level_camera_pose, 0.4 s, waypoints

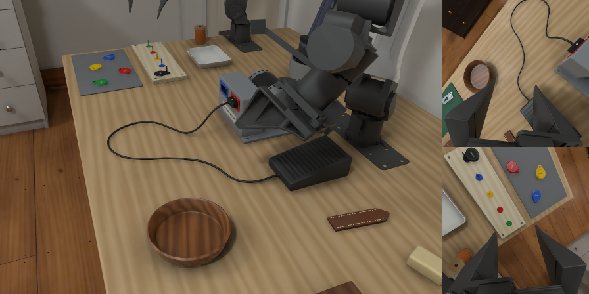R -211 326 1121, -20 94 -27, -98 -21 -3, 75. L 57 326 539, -57 82 -2, 52 39 76, 75. Camera 439, 1 58 82, 100 -1 0
R447582530480594473402479497075 L514581385443582498552539576075

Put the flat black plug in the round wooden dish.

L513580387446584501562539568067
